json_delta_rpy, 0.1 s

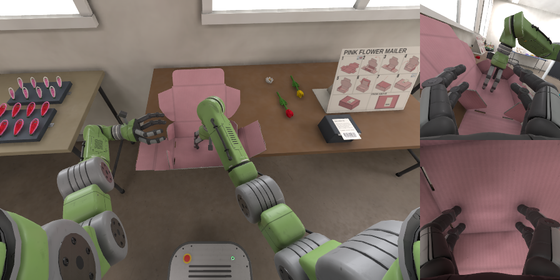R 564 -1 780, 14 1 -99, -2 100 1, 100, tips 19 -59 147, 18 57 147, -18 58 147, -18 -58 147. L 564 195 896, 15 -99 3, -97 -14 21, 84, tips 18 49 147, 18 -51 147, -18 -50 147, -18 50 147. Base. Head 0 55. Camera 104 2 1463, 57 0 -82, 0 -100 0

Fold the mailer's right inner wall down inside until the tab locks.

{"right": {"position": {"x": -0.3, "y": -0.4, "z": 0.2}, "index": {"index_x": 0.0, "index_y": 1.0, "index_z": 0.2}}, "left": {"position": {"x": 3.9, "y": -10.8, "z": -5.0}, "grip": 0.66, "thumb": {"thumb_x": 0.0, "thumb_y": 1.9, "thumb_z": 0.1}, "index": {"index_x": 0.0, "index_y": -3.1, "index_z": -0.2}, "middle": {"middle_x": 0.0, "middle_y": -4.3, "middle_z": 0.1}, "ring": {"ring_x": 0.0, "ring_y": 4.3, "ring_z": 0.1}}}
